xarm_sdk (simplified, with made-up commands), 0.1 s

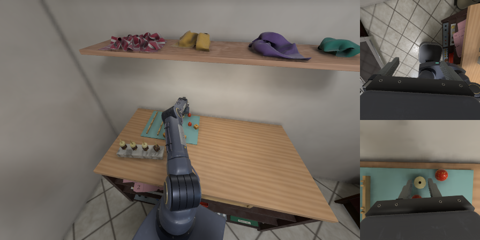R 354 -851 842, 15 -39 -91, -93 -37 0, 42. L 370 245 1285, 0 0 -100, 0 -100 0, 110. Base. Head -64 43. Camera 8 -76 1576, 32 -65 -69, -90 -44 0
right.set_servo_cartesian([354.1, -850.8, 841.9, 179.8, -24.8, -68.3])
right.set_gripper_position(322)
left.set_servo_cartesian([370.4, 245.0, 1284.8, -180.0, 0.1, 0.0])
left.set_gripper_position(850)
base.move(0.0, 0.0, 0.0)
head.move(-64.1, 43.3)

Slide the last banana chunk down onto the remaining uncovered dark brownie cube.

right.set_servo_cartesian([353.8, -850.8, 827.9, 180.3, -25.1, -68.1])
left.set_servo_cartesian([370.4, 245.2, 1284.8, -180.1, 0.1, 0.0])
base.move(0.2, 0.1, 0.0)
